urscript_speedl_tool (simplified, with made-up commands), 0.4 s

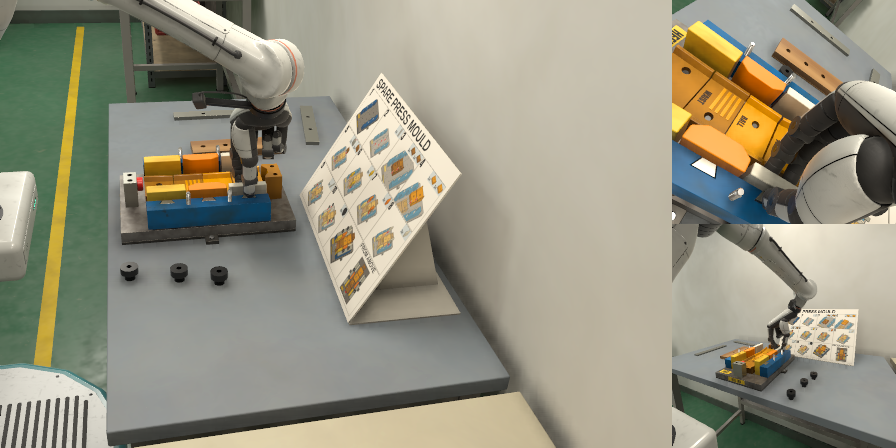R -123 665 1228, 1 100 -6, -22 6 97, 10, tips 22 51 177, 34 82 178, 9 83 177, -14 61 79, -31 59 72. Base. Camera 750, 3 52 85, 100 -6 0

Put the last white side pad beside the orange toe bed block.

speedl(in_tool([0.000, 0.000, 0.000, 0.00, 0.00, 0.00]), a=5)
rq_move(227)
set_thumb([-0.005, -0.041, 0.011])
set_index([0.003, 0.019, 0.004])
set_middle([0.003, 0.023, 0.007])
set_ring([0.000, 0.000, 0.000])
set_little([0.000, 0.000, 0.000])
set_base([0.000, 0.000, 0.000])
